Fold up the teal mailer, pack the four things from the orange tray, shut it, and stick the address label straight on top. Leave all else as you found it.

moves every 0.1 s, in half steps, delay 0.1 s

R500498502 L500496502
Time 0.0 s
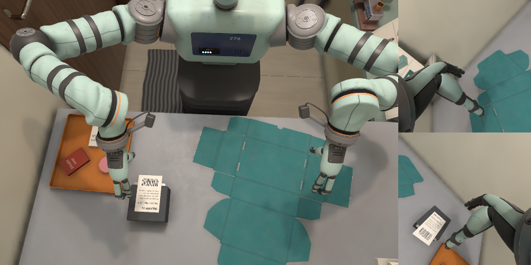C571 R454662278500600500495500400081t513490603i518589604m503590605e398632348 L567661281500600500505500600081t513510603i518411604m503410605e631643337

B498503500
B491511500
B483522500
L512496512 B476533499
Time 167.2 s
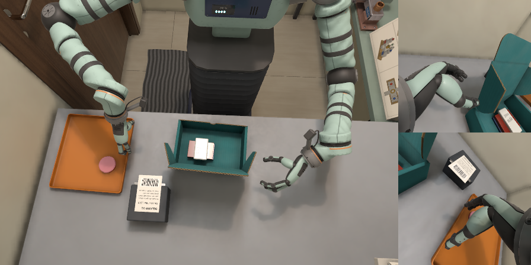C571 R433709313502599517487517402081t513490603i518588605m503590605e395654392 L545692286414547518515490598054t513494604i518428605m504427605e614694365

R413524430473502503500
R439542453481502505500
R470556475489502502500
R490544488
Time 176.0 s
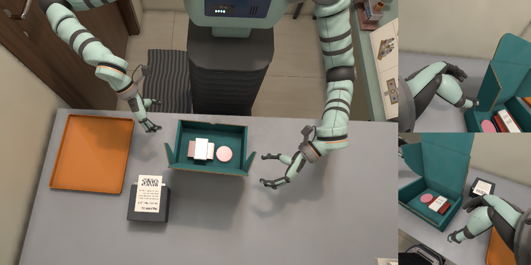C571 R460693328561578514498520402067t513500605i518578606m503579605e391649405 L544692287413547514510489599054t513494604i518428605m504427605e615695368

R477492407487516455500
R493498401489516459500
R502500405490514464500
R522502419493512472500
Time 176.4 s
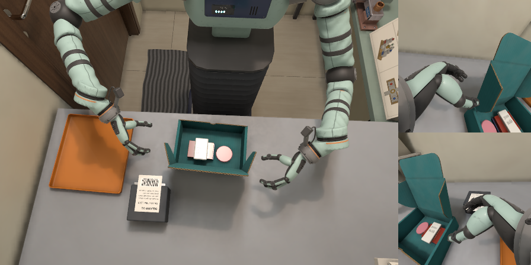C571 R457692306583555501493513401067t513500605i518578606m503579605e397666399 L544692287413547514510489599054t513494604i518428605m504427605e615695367

R538504433495508483500
R534502457495504491500
R522502479497504495500
R509500493498502498500
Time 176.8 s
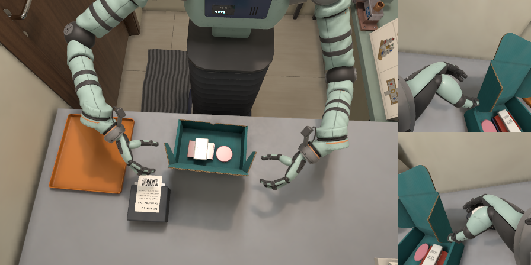C571 R463692295588547496490510401067t513500605i518578606m503579605e402673391 L544692287413547514510489599054t513494604i518428605m504427605e615695368

hold
hold
hold
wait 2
R504496503
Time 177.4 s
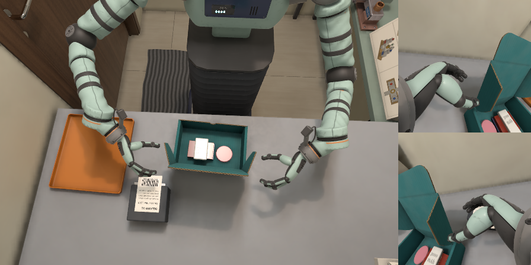C571 R463692295588547496490510401067t513500605i518578606m503579605e403673390 L544692287413547514510489599054t513494604i518428605m504427605e615695368

R506496503
hold
hold
hold
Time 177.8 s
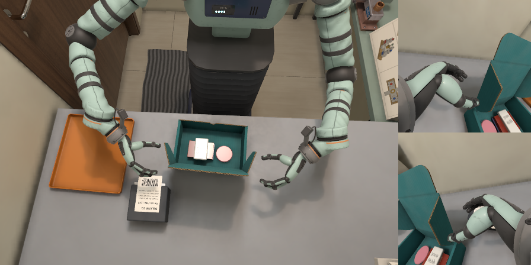C571 R464692295588547496490510401067t513500605i518578606m503579605e403673390 L544692287413547514510489599054t513494604i518428605m504427605e615695368

Re514520500
Re530546503
Re540560503
Re547564500
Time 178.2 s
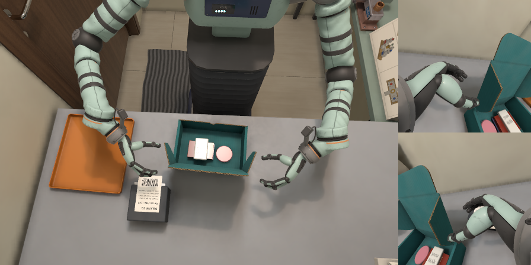C571 R464692295588547496490510401067t513500605i518578606m503579605e408682391 L544692287413547514510489599054t513494604i518428605m504427605e615695368

Re553562497
Re545546496
hold
hold
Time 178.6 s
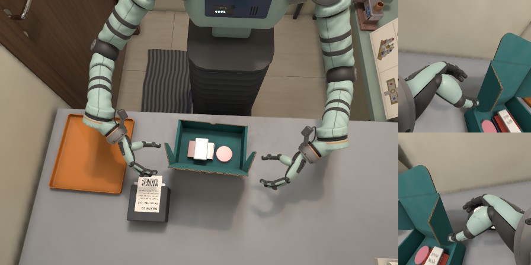C571 R464692295588547496490510401067t513500605i518578606m503579605e416691391 L544692287413547514510489599054t513494604i518428605m504427605e615695368

R522498500m500498501 L479496504t500497500i500503500m500502500e480506497
R541498497t500503500i500496500m500495501 L459496505t500494500i500506500m500505500
R547496496m500495500 L453498504t500494500
R549496496t500503500i500496500m500496500 L452498506t500494500i500505500m500505500
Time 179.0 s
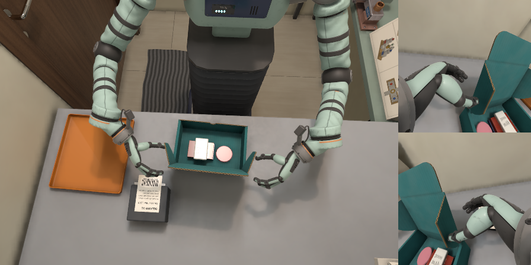C571 R471692294588547496490510401061t513502605i518575606m503575606e419692389 L537692288413547514510489599045t513490604i518432605m504431605e610696366

R549496496t500503500i500496500m500495500 L452496506i500505500m500505500
R547498496t500503500m500495500 L452496506t500496500i500505500m500505500
R545498496t500503500i500496500m500495500e527512482 L455498504t501496500i500504500m500505500
R541498497t500503500i500496500m500495500 L459498503t501496500i500504500m500505500
